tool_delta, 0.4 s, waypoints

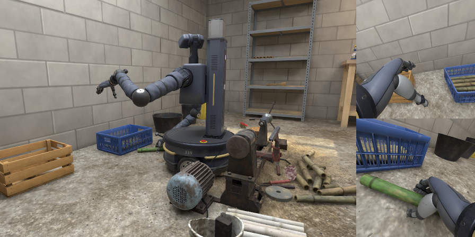R -194 655 1938, -43 90 6, -18 -15 97, 54, tips 15 11 125, 21 82 126, 4 79 126, -12 79 122, -28 90 109. L -484 120 1537, -16 85 50, 92 31 -24, 96, tips 15 11 123, 21 -105 125, 4 -105 125, -13 -106 122, -28 -102 103. Base. Camera 679, 0 19 98, 100 0 0

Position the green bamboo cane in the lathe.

R500500500500500500485t500506500i500491500m500490500r500492500l500500500 L500500500500500500500t500500501i500500500m500500500r500500500l500498500 B500500500
